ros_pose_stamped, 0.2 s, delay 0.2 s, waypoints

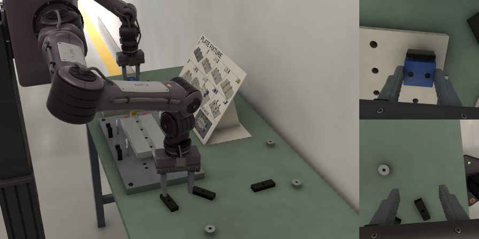R 300 -410 167, -1 0 -100, -99 16 1, 57. L 397 463 80, 0 0 -100, 100 0 0, 43. Base. Camera -27 -1352 963, 29 81 -50, 94 -33 0
right_pose: {position: {x: 0.2996, y: -0.4102, z: 0.1666}, orientation: {x: 0.650, y: -0.760, z: -0.002, w: 0.002}}
right_gripper: {position: 0.0567}
left_pose: {position: {x: 0.3971, y: 0.4630, z: 0.0804}, orientation: {x: -0.708, y: -0.706, z: 0.001, w: 0.001}}
left_gripper: {position: 0.0434}
base: {forward: 0.0000, left: 0.0000, turn_left: 0.000}

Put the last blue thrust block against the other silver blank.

right_pose: {position: {x: 0.2988, y: -0.4108, z: 0.1667}, orientation: {x: 0.651, y: -0.759, z: 0.000, w: 0.001}}
left_pose: {position: {x: 0.3883, y: 0.4137, z: 0.1366}, orientation: {x: -0.710, y: -0.704, z: 0.002, w: -0.001}}
left_gripper: {position: 0.0337}
base: {forward: -0.0002, left: 0.0000, turn_left: 0.000}
